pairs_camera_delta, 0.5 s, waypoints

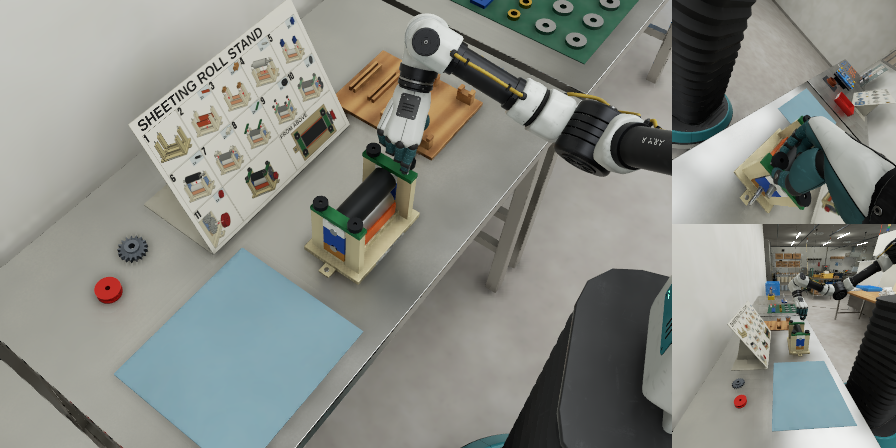R 129 -113 1378, 0 57 82, -34 77 -54, 12, tips 15 28 124, 15 65 125, 7 45 63, -10 43 56, -22 42 51. Base. Camera 1233, 0 -57 -82

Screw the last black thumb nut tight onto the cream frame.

position x=-1 y=+5 z=+5 grip=-12 thumb thumb_x=+1 thumb_y=+11 thumb_z=-2 index index_x=+1 index_y=-9 index_z=-2 middle middle_x=+0 middle_y=+0 middle_z=+0 ring ring_x=+0 ring_y=-1 ring_z=+0 little little_x=+1 little_y=+0 little_z=+0 | base forward=+0 left=+0 turn_left=+0.0
